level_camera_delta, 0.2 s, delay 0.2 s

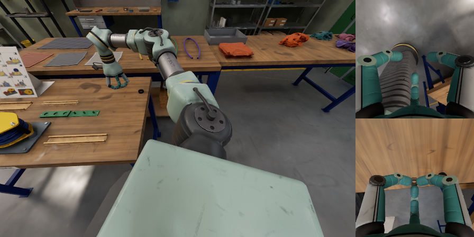R -331 412 580, 0 100 0, 56 0 83, 12, tips 0 -15 132, 12 6 132, -12 6 132. L -495 298 -355, 0 100 0, -98 0 20, 57, tips 0 36 138, 32 -18 138, -32 -18 138. Base. Head -73 50. Camera 1353, 0 77 64, 100 0 0

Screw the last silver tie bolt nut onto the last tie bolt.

R500501502500500500488t500504497i494497496m505496496 L500499502500500500499t500500500i500500500m499500500 B588532501 E500500
